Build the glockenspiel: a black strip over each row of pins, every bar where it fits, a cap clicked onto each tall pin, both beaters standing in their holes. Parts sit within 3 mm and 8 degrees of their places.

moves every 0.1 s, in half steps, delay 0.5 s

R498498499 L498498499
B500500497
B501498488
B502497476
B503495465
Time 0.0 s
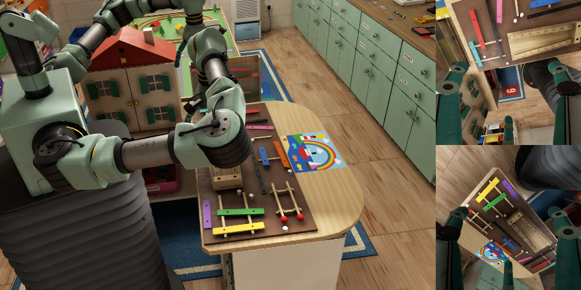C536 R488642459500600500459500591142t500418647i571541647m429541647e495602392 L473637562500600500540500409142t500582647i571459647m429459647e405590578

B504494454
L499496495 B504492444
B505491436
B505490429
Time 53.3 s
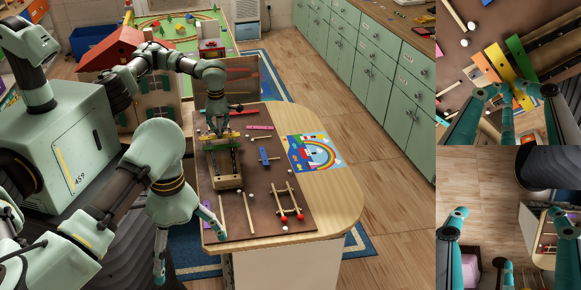C536 R472642364500600500535500594142t500418647i571541647m429541647e430602311 L487696537500600498511498401007t500522647i505496646m495496646e426632574

Le505506499
hold
hold
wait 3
L497498498
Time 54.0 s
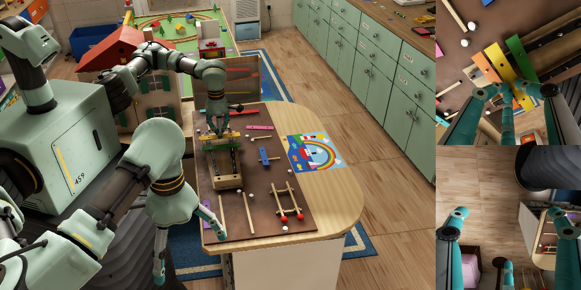C536 R472642364500600500535500594142t500418647i571541647m429541647e430602311 L487696537500600498511498401007t500522647i505496646m495496646e426632573

L495500497
L495502497
L497506498
L498508499
L498510499
L498510499
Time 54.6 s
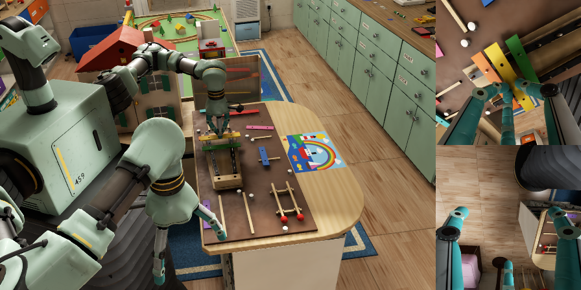C536 R472642364500600500535500594142t500418647i571541647m429541647e430602311 L487696537500600498511498401007t500522647i505496646m495496646e426633573

L497510501
L496510500
L496510500
L498510499
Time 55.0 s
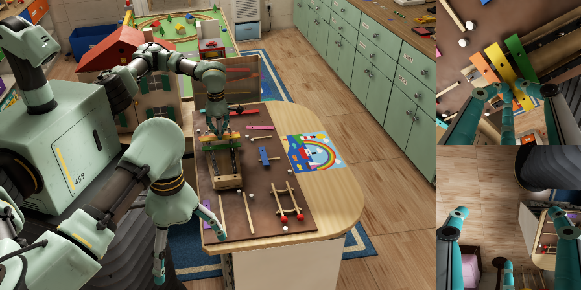C536 R472642364500600500535500594142t500418647i571541647m429541647e430602311 L487697537500600498511498401007t500522647i505496646m495496646e426633573

L498510499
hold
hold
hold
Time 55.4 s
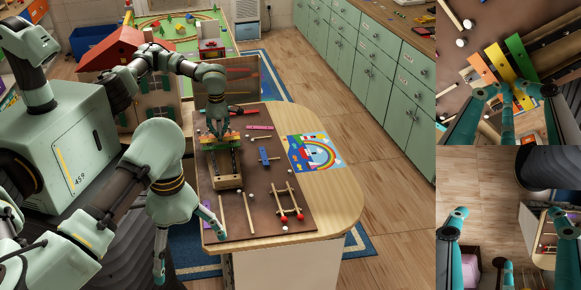C536 R472642364500600500535500594142t500418647i571541647m429541647e430602311 L487699537500600498511498401007t500522647i505496646m495496646e426633573

hold
Lt500480490i479513483m521513483
L498494499t500489495i493505493m507505493
L498492499t500500499i511495499m489495499
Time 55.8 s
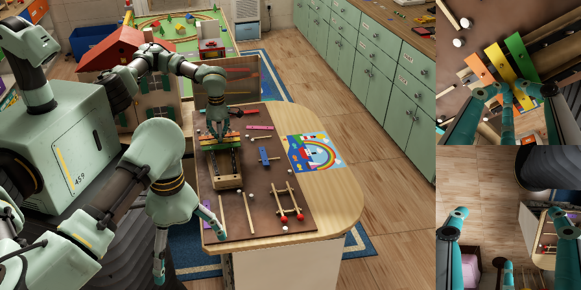C536 R472642364500600500535500594142t500418647i571541647m429541647e430602311 L487701537500600498511498401007t500522647i505496646m495496646e426633573

L500486500t500504500i517491501m483491501
L509470508t500506500i516492502m484492502
L524458518500502500500t500505501
L557456542502508501500t500501500
L588466564503516499500e559480490
L613478581503522499500e578474485
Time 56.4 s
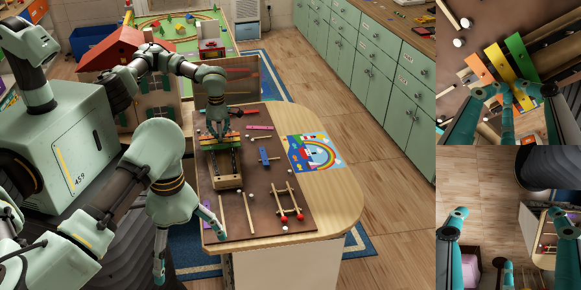C536 R472642364500600500535500594142t500418647i571541647m429541647e430602311 L487701537500600498511498401009t500521646i507495645m494495645e426633573

L625488591503524499500e592472477
L630494595503526499500
L630502595503526499500
L618522588503526499500
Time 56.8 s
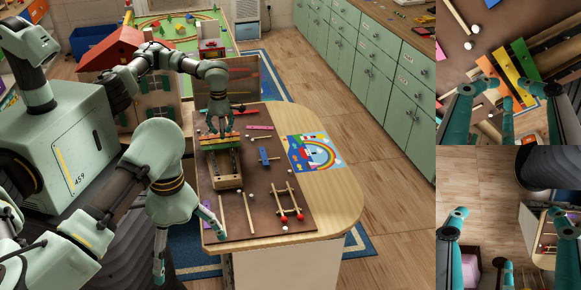C536 R472642364500600500535500594142t500418647i571541647m429541647e430602311 L490696539500600498510498400036t500527647i522487647m478487647e428631573

L601544577502522497500
L569558553502516497500
L539558532
L515540513
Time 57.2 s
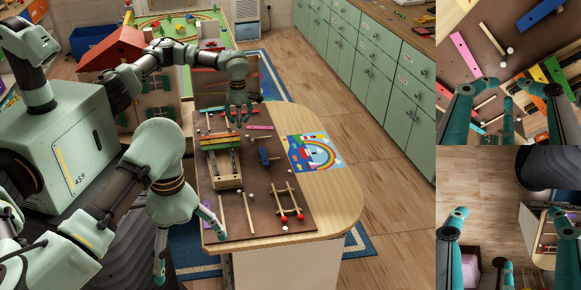C536 R472642364500600500535500594142t500418647i571541647m429541647e430602311 L509694553499600499498499400036t500526646i523487647m478487647e441627570

L504522505
hold
hold
hold
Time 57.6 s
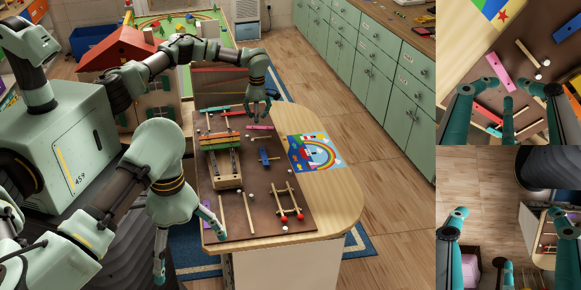C536 R472642364500600500535500594142t500418647i571541647m429541647e430602311 L526700565499600499485499401036t500526646i523487647m478487647e458623563

hold
hold
hold
L494496499
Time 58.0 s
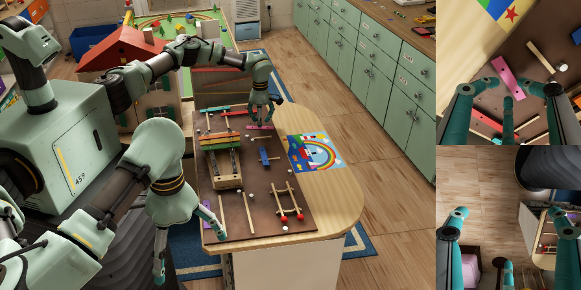C536 R472642364500600500535500594142t500418647i571541647m429541647e430602311 L528705567500600499484499401036t500526646i523487647m478487647e461623561

hold
hold
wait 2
L497506501
L496516502
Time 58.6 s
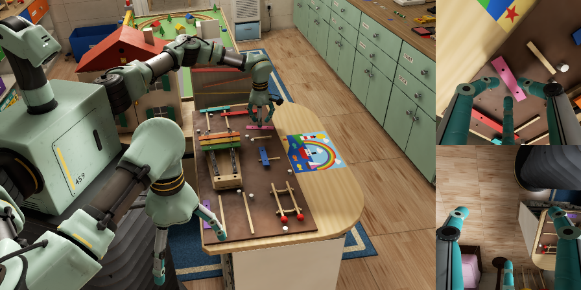C536 R472642364500600500535500594142t500418647i571541647m429541647e430602311 L528706567500600500484500401036t500526646i523487647m478487647e461623561

L495524501
L496524500
L497516498
hold
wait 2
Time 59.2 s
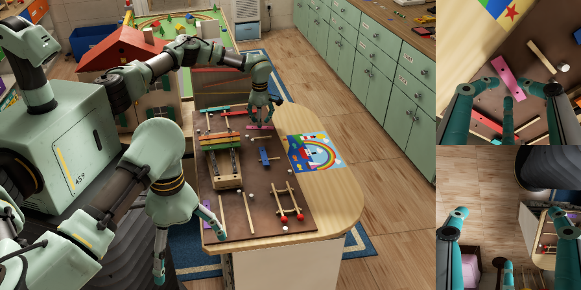C536 R472642364500600500535500594142t500418647i571541647m429541647e430602311 L528707567500600500484500401036t500526646i523487647m478487647e461624561

hold
Lt500496500i496503500m504503500
hold
Lt500496500i496503500m504503500
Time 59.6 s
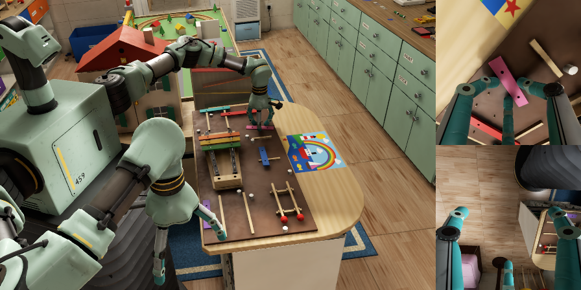C536 R472642364500600500535500594142t500418647i571541647m429541647e430602311 L527710567500600500484500401036t500526646i523487647m478487647e462624561

Lt500496500i495503500m505503500
Lt500501500m505503500
Lt500501500i495503500m505503500
Li495503500m505504500
Li495503500m505504500
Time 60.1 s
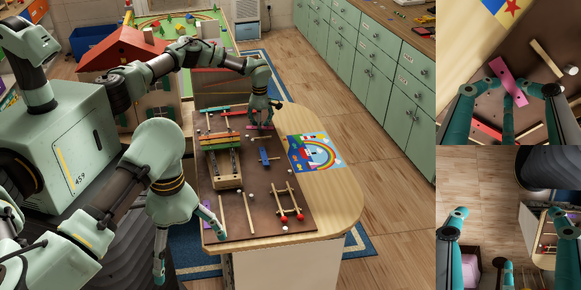C536 R472642364500600500535500594142t500418647i571541647m429541647e430602311 L528710567500600500484500401029t500523646i520489647m480489647e462624561

Li495504499m506504499
Li494504499m506504499
Lm506505499
Li495504499m506504499
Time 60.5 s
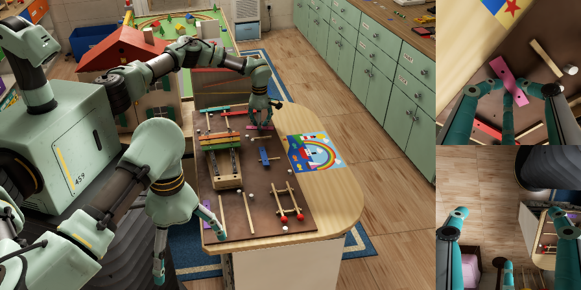C536 R472642364500600500535500594142t500418647i571541647m429541647e430602311 L527710567500600500484500401024t500524647i515491647m485491647e462624561

Li495504499m506505499
Li499502499m503503498
Lt500491497i492506495m509507494
Li491506494m509507493
